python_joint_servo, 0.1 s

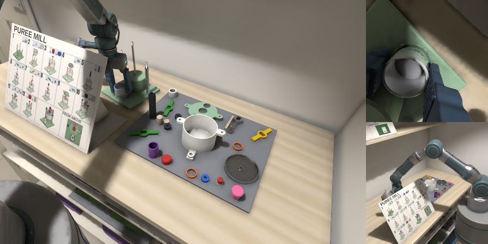R joints -26 50 87 0 43 2, 593 278 40, 1 0 -100, -42 91 0, 48. Torso joints 234. Base. Camera 113 -322 546, 64 36 -68, 54 -84 6
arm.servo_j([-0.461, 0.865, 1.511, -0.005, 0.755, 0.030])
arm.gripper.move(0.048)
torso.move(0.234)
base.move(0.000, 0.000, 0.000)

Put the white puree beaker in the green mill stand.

arm.servo_j([-0.460, 0.869, 1.508, -0.006, 0.754, 0.030])
arm.gripper.move(0.058)
